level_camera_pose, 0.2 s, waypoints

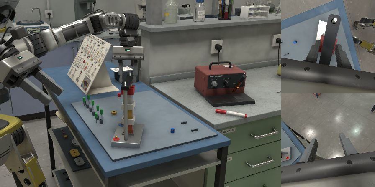R -207 263 711, 77 62 -14, -18 0 -98, 55. L -45 360 1127, -3 96 -27, -99 1 12, 38. Base. Camera 607, 0 34 94, 100 0 0
R448566428577562486482500402055 L489590532497596473401501512038 B500500500

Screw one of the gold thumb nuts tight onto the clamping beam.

L487587532
